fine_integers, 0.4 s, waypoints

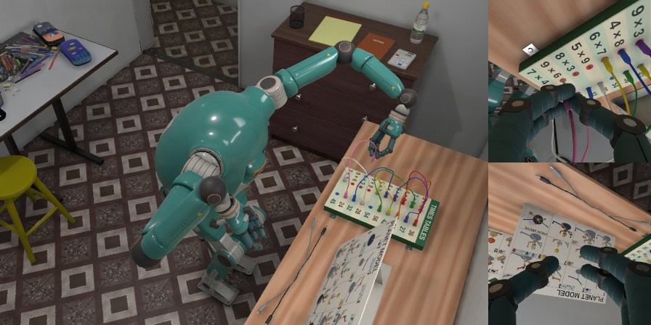R 366 -397 1080, 46 21 -86, -49 87 -5, 22, tips 0 -20 145, 12 19 146, -12 19 146. L 524 285 896, -14 -55 -83, 83 -53 20, 0, tips 0 7 144, 12 -2 146, -12 -12 147. Base. Camera 702 -1097 2193, -33 61 -72, 88 48 0
36640,-39677,107954,-6752,25274,1214,2216,0,-2019,14547,1152,1907,14617,-1151,1907,14628,52354,28458,89600,23529,12022,-5455,0,0,712,14437,1151,-215,14617,-1152,-1165,14719,0,0,0

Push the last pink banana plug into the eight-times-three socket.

36648,-39718,107928,-6751,25274,1220,2254,0,-2049,14556,1152,1863,14634,-1151,1841,14576,51927,21119,85048,23531,12221,-5426,0,0,469,14375,1152,28,14505,-1152,-502,14441,1,-3,0
